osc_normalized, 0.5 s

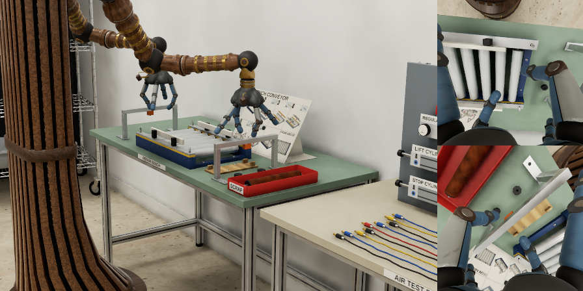R 604 -393 982, 0 0 -100, 0 100 0, 67, tips 0 -43 179, 146 0 158, 0 43 179, -146 0 157. L 531 200 999, 0 -1 -100, -76 65 0, 68, tips 0 44 179, 146 0 157, 0 -44 179, -146 0 157. Base. Camera -933 -2467 1568, 54 80 -24, 83 -56 0

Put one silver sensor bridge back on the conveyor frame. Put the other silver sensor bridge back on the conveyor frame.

[0.000, 0.000, 0.000, 0.000, 0.000, 0.000, 0.31, 0.000, 0.000, 0.000, 0.000, 0.000, 0.000, 0.000, 0.000, 0.000, 0.000, 0.000, 0.000, 0.249, 0.774, -0.007, -0.003, -0.005, -0.732, 0.30, 0.000, 0.000, 0.000, 0.000, 0.000, 0.000, 0.000, 0.000, 0.000, 0.000, 0.000, 0.000, 0.000, 0.000, 0.000]
